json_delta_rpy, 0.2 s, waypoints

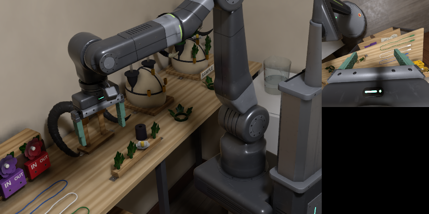R 153 444 1194, 0 -1 -100, 0 100 -1, 110. Base. Camera -700 893 1796, 69 -52 -50, -64 -77 -8

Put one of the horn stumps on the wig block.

{"arm": {"position": {"x": -1.6, "y": -5.9, "z": 2.4}, "rotation": {"roll": 0.3, "pitch": -0.1, "yaw": 0.0}}, "base": {"forward": -2.8, "left": -34.1, "turn_left": 0.0}}
